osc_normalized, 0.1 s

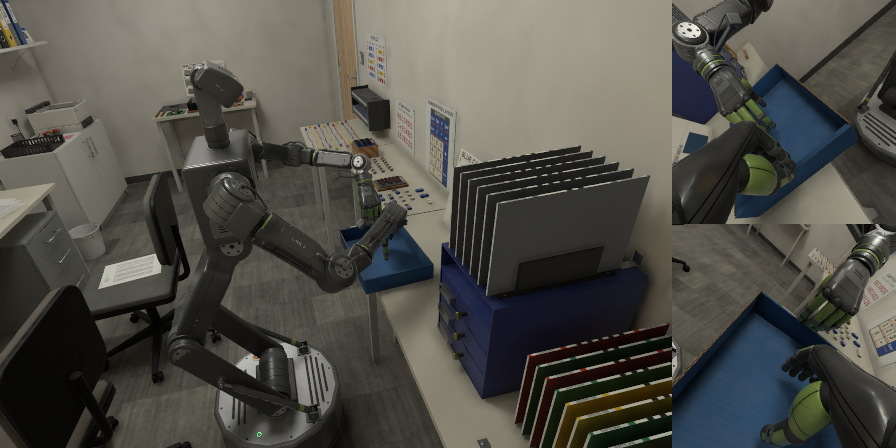R 475 5 47, 0 1 -100, 2 100 1, 76, tips 15 1 124, 21 92 125, 4 92 125, -13 93 122, -27 90 109. L 463 172 71, 1 0 -100, 4 100 0, 0, tips 15 -43 124, 22 -52 126, 5 -50 124, -12 -51 122, -28 -53 109. Base. Camera 180 -1100 834, 11 86 -50, 98 -19 -10

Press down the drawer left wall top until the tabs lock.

[0.000, 0.000, 0.000, 0.000, 0.000, 0.000, -0.58, 0.000, 0.000, 0.000, 0.000, 0.000, 0.000, 0.000, 0.000, 0.000, 0.000, 0.000, 0.000, 0.000, 0.000, 0.000, 0.002, 0.002, -0.012, 0.000, 0.000, 0.000, 1.00, 0.000, 0.000, 0.000, 0.000, 0.000, 0.000, 0.000, 0.000, 0.000, 0.000, 0.000, 0.000, 0.000, 0.000, 0.000, 0.000, 0.000, 0.000]
